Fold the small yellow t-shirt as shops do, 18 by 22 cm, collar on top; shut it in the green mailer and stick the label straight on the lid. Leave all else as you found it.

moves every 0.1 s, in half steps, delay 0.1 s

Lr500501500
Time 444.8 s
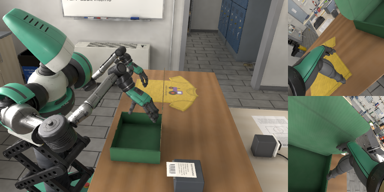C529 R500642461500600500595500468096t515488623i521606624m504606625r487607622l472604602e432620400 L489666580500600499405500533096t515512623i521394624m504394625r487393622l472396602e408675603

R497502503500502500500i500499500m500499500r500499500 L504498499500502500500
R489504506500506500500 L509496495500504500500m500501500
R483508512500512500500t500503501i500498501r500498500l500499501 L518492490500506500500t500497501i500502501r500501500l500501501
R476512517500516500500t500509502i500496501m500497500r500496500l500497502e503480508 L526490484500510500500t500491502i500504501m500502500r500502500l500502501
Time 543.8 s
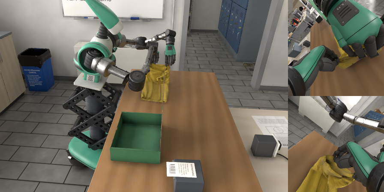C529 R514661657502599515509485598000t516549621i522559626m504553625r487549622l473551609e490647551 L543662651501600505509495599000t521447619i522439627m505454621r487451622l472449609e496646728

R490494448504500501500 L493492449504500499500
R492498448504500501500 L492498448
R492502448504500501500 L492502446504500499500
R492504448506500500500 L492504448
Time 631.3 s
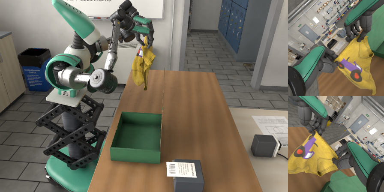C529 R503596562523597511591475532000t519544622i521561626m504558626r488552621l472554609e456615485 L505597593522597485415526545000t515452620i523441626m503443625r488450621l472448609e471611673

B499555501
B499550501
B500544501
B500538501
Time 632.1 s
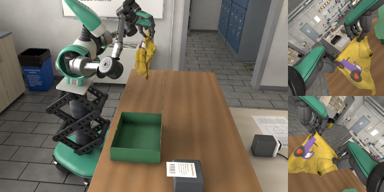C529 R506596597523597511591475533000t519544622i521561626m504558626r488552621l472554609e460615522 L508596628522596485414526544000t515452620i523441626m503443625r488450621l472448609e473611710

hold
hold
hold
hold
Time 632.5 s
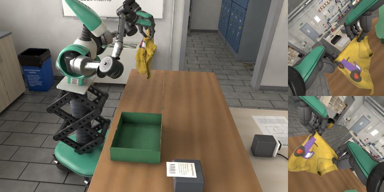C529 R506596598523597511591475532000t519544622i521561626m504558626r488552621l472554609e460615524 L508596629522597486414526544000t515452620i523441626m503443625r488450621l472448609e474611713

hold
hold
hold
hold
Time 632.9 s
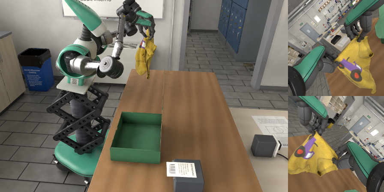C529 R506596598523597511591475533000t519544622i521561626m504558626r488552621l472554609e460615524 L508596630522597485414526544000t515452620i523441626m503443625r488450621l472448609e474611713

hold
hold
hold
hold
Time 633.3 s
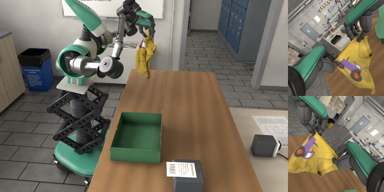C529 R506596598523597511591475533000t519544622i521561626m504558626r488552621l472554609e460615524 L508596629522597486414526544000t515452620i523441626m503443625r488450621l472448609e474611713

hold
hold
hold
hold
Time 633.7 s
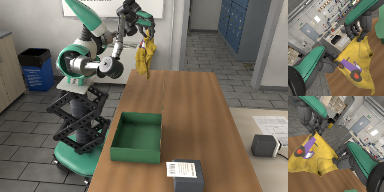C529 R506596598523597511591475533000t519544622i521561626m504558626r488552621l472554609e460615524 L508596629522597486414526544000t515452620i523441626m503443625r488450621l472448609e474611713

hold
hold
hold
hold
R510500499 L510500499
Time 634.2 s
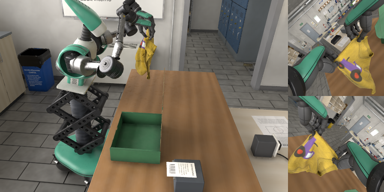C529 R506596598523597511591475533000t519544622i521561626m504558626r488552621l472554609e460615524 L508596629522597486414526544000t515452620i523441626m503443625r488450621l472448609e474611713

R522500497499500498500 L523500498499500498500
R535502496 L537500496
R545502497501500496500 L547502494499500496500
R557504495 L559504494501500496500
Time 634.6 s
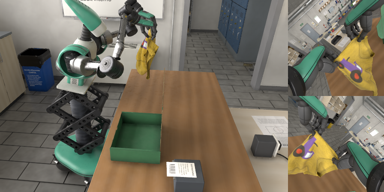C529 R510596598524597510591474533000t519544622i521561626m504558626r488552621l472554609e461615525 L512597629522596485415527544000t515452620i523441626m503443625r488450621l472448609e474612712

R566506494500500494500 L566506494500502494500
R569510493500502494500t499516493i499482494m500492497 L569508493500502494500
R568512493500502494500t500520490i499480492m500491496 L570510495498500494500
R566512494500500494500t500524488i499478491m500490496 L568512493498500494500
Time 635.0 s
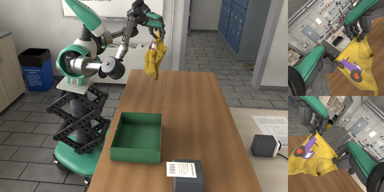C529 R524598597527596510590471532000t519544622i520561627m504558626r488552621l472554609e462617527 L525598627526596485416530545000t515452620i523441626m503443625r488450621l472448609e476614709

R566514494500500494500t501528484i500475489m501489494r500499500l500499500 L568514493500500494500
R565516492500502494500t503531482i500473488m501487494 L566516494500500494500
R563516493500502494500t504533480i502471487m501486493 L564516495500500494500e506506487
R564518495500500494500i501471487r500499500 L564518495500500494500e506506487
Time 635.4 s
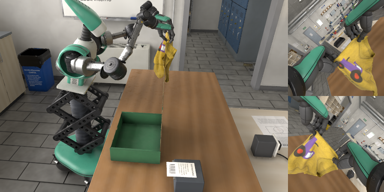C529 R538601595530595510589468532000t518545621i518561627m504558626r488551621l472553609e464619530 L540601626529595485417533545000t515452620i523441626m503443625r488450621l472448609e478616705

R562520495500500494500l500499500e506504513 L564518495500500494500e507506485
R562520495500502494500t503533479r500499500 L561520493498500494500
R559518494500502494500i499470486 L561520493498500494500
R559524494500500494500m501485493 L561524493500500494500
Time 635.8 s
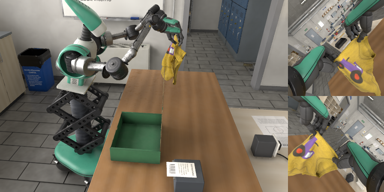C529 R551605594534594510588465531000t519546622i520561627m504558626r488551621l472552609e466620533 L553605624532593484418536545000t515452620i523441626m503443625r488450621l472448609e480617702

R562526495500500494500 L564524495500500494500
R568530495500500494500 L568528493500500494500
R570532495500500494500r500499500 L570534495498500494500
R570538495500500494500 L568538495497500492500
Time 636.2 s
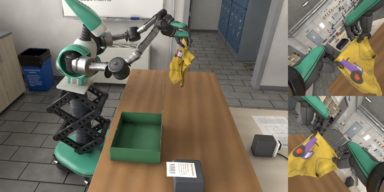C529 R565610593537592509587462532000t519546622i521561627m505558626r488550621l472552609e469622538 L567610623535592484420538546000t515452620i523441626m503443625r488450621l472448609e482619696

R564542495500502494500 L564542495499500492500
R552546497500502494500 L551544495500500494500
R535546498500500494500 L537546496500500494500
R515548499 L516548499499500498500
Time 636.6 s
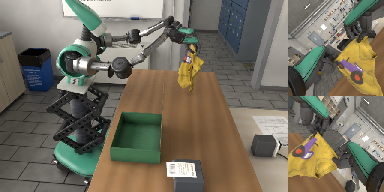C529 R578619592540591509586459531000t520546622i521561627m505558626r488549621l472552609e471624544 L580619622539591484422542546000t515452620i523441626m503443625r488450621l472448609e483622690

R496550501500500500500t501530482i498471487m500486493 L498552501e498524518
R479554501499500504500t500524487i498475490m500488494e488530470 L479554501499498503500
R465560502500500506500t499517493i499480493m500490496 L467558503499498504500
R456562502500500506500t497513495i497482494m500491496l501499500 L459560504500500506500
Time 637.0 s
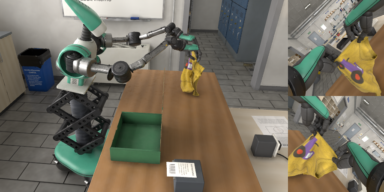C529 R579630592540591509586459532000t520545622i523561627m505558626r488549621l472552609e470630542 L581630622539591483421542545000t515452620i523441626m503443625r488450621l472448609e483627692

R455560503500500506500t496516493i493482493 L455560503503500508500
R455556505502500506500t498521490i496478492m500489495 L455558503502500506500
R455554505501500504500t499517493i498481493m500491496 L456554502499500504500
R453550504499500504500t499515494i499482494 L456552502499500504500
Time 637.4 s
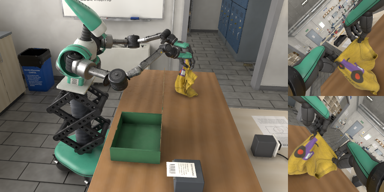C529 R570642593537593509587462531000t519544622i521561627m504558627r488549621l473551609e466638534 L572642622536592484420539545000t515452620i523441626m503443625r488450621l472448609e480635700

R453550504499500504500 L455550503
R451548504501500504500 L451550504501502504500
R449548505501500504500e472520469 L451548504500502506500e480518533
R448546503499500504500 L449548505e480516533
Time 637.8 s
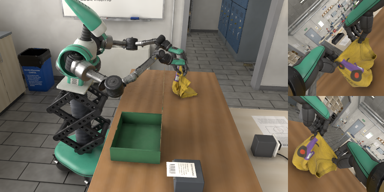C529 R560653593535593509588464531000t519544623i521561627m504558627r488549621l473551609e461645528 L562653623534593484419537546000t515452620i523441626m503443625r488450621l472448609e476642707

R446546504499500504500t499517492i499481493m500491496r500499500 L448546503501500504500
R444546505499500504500t499515493i499482493 L446548504501500504500
R446542504501500504500 L446542504501500504500
R444542505501498504500 L446542504501500504500
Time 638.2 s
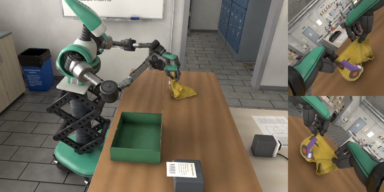C529 R549663594532594509589466531000t519544623i521560627m503557627r488549621l473551609e455649522 L551663624531594484418535546000t515452620i523441626m503443625r488450621l472448609e472646713

R444542505499498504500 L446542504
R444540505 L444542505
R444540505 L444542505501500502500
R441540506 L442542503
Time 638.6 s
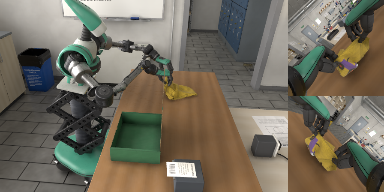C529 R538672595530595509590468531000t519544623i521560627m503557627r488548621l473551609e448653518 L540672625529594485418533546000t515452620i523441626m503443625r488450621l472448609e467650719

R440540504 L443540505
R440538504e467508480 L440538504e474508524
R439534507 L440536504
R438530505 L440532504
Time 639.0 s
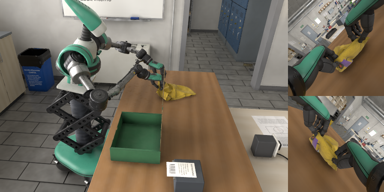C529 R525680596530595509590468531000t519544623i521560627m503557626r488548621l473551609e441656513 L528680626529595485417533546000t515452620i523441626m503443625r488450621l472448609e461653724

R436528505500500500500 L438528505500500500500
R434524506501500497500 L436524505499500498500
R434520506 L434524506
R440516504499500498500 L440518504501500497500
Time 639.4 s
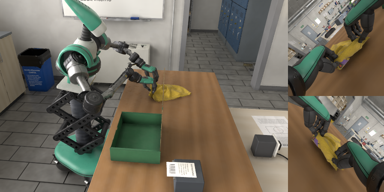C529 R512686597531595510589467531000t519544623i521560627m503557626r488548621l473551609e434658510 L515686627529594484417533546000t515452620i523441626m503443625r488450621l472448609e455656728

R449512505499500498500 L448514503501500497500
R461510503499500498500 L461510503499500498500
R472506504 L473506503499500498500
R485502501 L485502501
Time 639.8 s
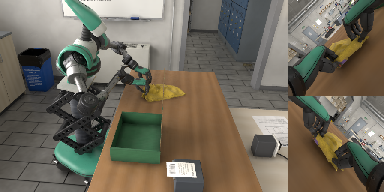C529 R502689598533594509589466531000t519544623i521560627m503557626r488548621l473551609e428659508 L504689628531594484418535545000t515452620i523441626m503443625r488450621l472448609e450657731

hold
hold
hold
hold
Rm501492496 Li496527488
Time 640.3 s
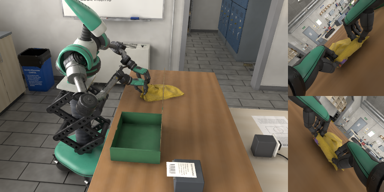C529 R500689598533594509589466531000t519544623i521560627m503557626r488548621l473551609e428660507 L502690628532594484418535545000t515452620i523441626m503443625r488450621l472448609e449658731

Rt498510496i499486495m501494497r500503500l499502501 L500500500501500502500t504479489i497521491m501509496r500498500l500498501
R498500501501500502500t497499500i500494497m501499498r500508501l499507501 Lt501498499i498509496m501502498r500493500l499494501
Rt496493501i500497498m501500498r500509500l500507500 L500498500501500502500t500511504i497501499m501499500r500491500l500493500
R500498500501500502500t496488502i500502499m501505499r500508500l500509500 Lt499517504i494494500m501494500r500491500l501491500
Rt497492501i500501499m500503499r500505500l500505500 L498498501499500503500t500516504i496497499m501497500r500495500l501495500
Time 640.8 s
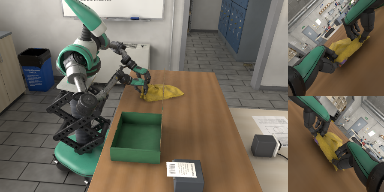C529 R500689598532594510589467531005t517538624i521558625m504558625r488556622l472557609e428659507 L502690628531594485418534546000t514458622i523442626m504442625r488443621l472442609e450658731

R500498500499500503500t498489501i500507500m500507500r500508500l500508500 L498498501t501514501i497492499m500493500r500493500l500492500
R498498501t500497500i500502500m500502500r500504500l500504500 L498498501501500504500t500503500i499498500m500498500r500497500l500497500
R498496501501500504500t500495500i500506501m500506501r500507500l500507500 L498496501502500506500t500504500i500494501m500494500r500494500l500493500
R496492499503500508500t501500499i500502500m500502500r500503500l500503500e508488497 L497494499500500506500t500501500i501497501m500497500l500496500
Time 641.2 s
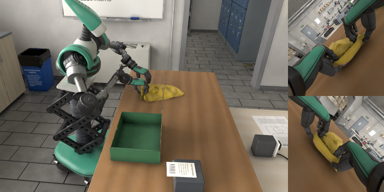C529 R500689598530595509590468531019t515529625i521563625m504563625r488563621l472565609e428659507 L502689628528595485417532546020t515471624i520437625m504437625r488437621l472435609e450657731

R493484498500500513500t500496500i500505500m500505500r500506500l500506500 L494484500500500511500t500504500i501495500m500495500r500494500l500494500e511484500
R491474499500500517500t500499500i500502500m500501500r500502500l500502500 L492474501501502516500t500502500i501498500m500498500r500498500l500498500
R491466499502500518500t500495500i500505500m500505500r500505500l500505500 L491466503502500518500t500504500i500496500m500496500r500496500l500496500
R490464497501498516500t500498500i500502500m500502500r500502500l500502500 L491464503502502518500t500502500i500498500m500498500r500498500l500498500
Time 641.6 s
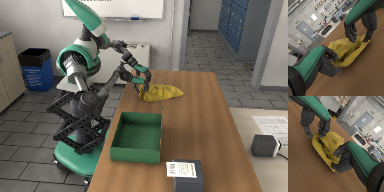C529 R498685598521597510592477531026t515526624i521567626m504567625r488568622l472570610e431657507 L500686628520597485415525546027t515474624i521432625m504432625r488432621l472430609e452655731

R494466496498490513500t500496500i500504500m500504500r500504500l500504500 L495464504503506514500t500504500i500497500m500497500r500496500l500496500
R497468492497482510500t500498500i500502500m500502500r500502500l500502500 L499466504503512509500t500502500r500498500l500498500
R500472489494474506500t500498500i500502500m500502500r500502500l500502500 L504468505504518505500t500502500i500498500m500498500r500498500l500498500
R500474487493470505500t500498500i500502500m500502500r500501500 L508470506505522502500t500502500i500498500m500498500
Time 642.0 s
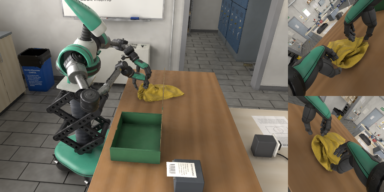C529 R496679597512599511591485539033t515523624i521571626m504571625r487572622l472574610e433652506 L499679629510599487416516552033t515477624i521429625m504429625r488428621l472426609e454651731

R500476483495468504500m500501500l500501500 L515472507507522502500
R501476478494468502500m500501500r500501500 L519472506507522502500r500499500l500499500
R503476473494468502500 L523472507507522502500
R503476473494466502500t500499500m500501500r500501500l500501500 L526472508507522502500i500499500m500499500r500499500
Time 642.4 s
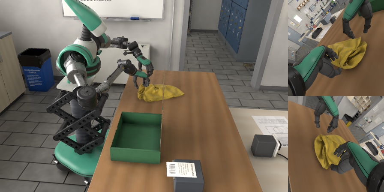C529 R496673593508599508580489559036t515521624i521573626m504573625r487573622l472575610e431647503 L502673631508599490425512565037t515479624i521427625m504427625r488427621l472425609e456646732

R507478470495466504500 L531472510507522502500
R507480470495470504500 L533474510505520502500
R505488479496480501500 L522484507503514501500
L507494502
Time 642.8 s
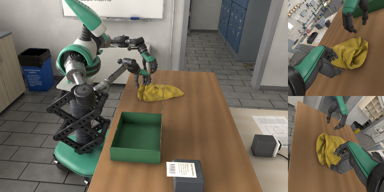C529 R498669587504600506565493576037t514521624i521573626m504573625r487574622l472575610e429643501 L509668633505600493435508576038t515479624i521427626m504426625r488426621l472425609e458643731

hold
hold
hold
B505504500
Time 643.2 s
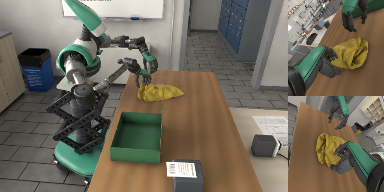C529 R498669587505600505564493577037t514521624i521573626m504573625r487574622l472575610e429643501 L509668633505600493436508577038t515479624i521427626m504426625r488426621l472425609e459643730

B513511499
B522520499
B529526499
B534530499
